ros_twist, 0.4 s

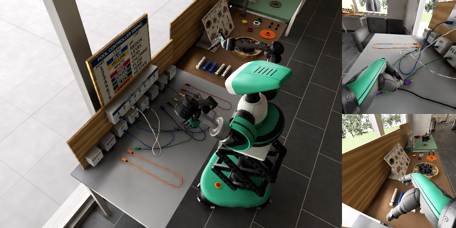R 494 -399 264, 70 1 -71, 0 -100 0, 96, tips 15 -12 123, 21 106 124, 4 106 125, -13 107 122, -28 104 102. L 405 162 69, 63 15 -76, 22 -97 -1, 0, tips 14 -41 124, 18 -50 125, 6 -43 72, -10 -40 63, -21 -39 57. Base. Camera -14 975 1353, 32 -52 -79, -85 -53 0

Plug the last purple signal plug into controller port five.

right_twist: {linear: {x: 0.000, y: 0.000, z: 0.000}, angular: {x: 0.00, y: 0.00, z: 0.00}}
right_gripper: {position: 0.096}
right_thumb: {thumb_x: 0.000, thumb_y: 0.000, thumb_z: 0.000}
right_index: {index_x: 0.000, index_y: 0.000, index_z: 0.000}
right_middle: {middle_x: 0.000, middle_y: 0.000, middle_z: 0.000}
right_ring: {ring_x: 0.000, ring_y: 0.000, ring_z: 0.000}
right_little: {little_x: 0.000, little_y: 0.000, little_z: 0.000}
left_twist: {linear: {x: -0.002, y: 0.000, z: -0.014}, angular: {x: 0.00, y: 0.00, z: 0.00}}
left_gripper: {position: 0.000}
left_thumb: {thumb_x: -0.001, thumb_y: 0.006, thumb_z: 0.002}
left_index: {index_x: -0.001, index_y: -0.006, index_z: 0.003}
left_middle: {middle_x: 0.000, middle_y: -0.001, middle_z: -0.007}
left_ring: {ring_x: 0.000, ring_y: -0.001, ring_z: -0.003}
left_little: {little_x: -0.001, little_y: -0.002, little_z: -0.003}
cmd_vel: {linear: {x: 0.000, y: 0.000}, angular: {z: 0.000}}
